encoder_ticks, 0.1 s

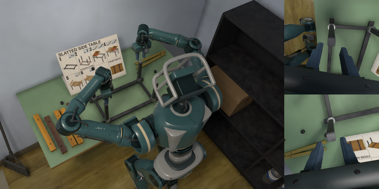R joints 101 25 -87 75 -82 100 -127, 533 -126 266, 0 0 -100, 3 100 0, 36. L joints 136 55 -118 122 -63 88 138, 356 223 279, 0 0 -100, 98 -21 0, 36. Torso joints 363. Base. Camera -361 558 1416, 45 -37 -81, -55 -83 7
3202,2336,1061,2906,1116,3190,601,36,3598,2673,709,3432,1334,3044,3614,36,363,0,0,2048

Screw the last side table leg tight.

3202,2337,1061,2907,1116,3190,602,36,3597,2674,691,3453,1321,3027,3733,36,363,0,0,2048
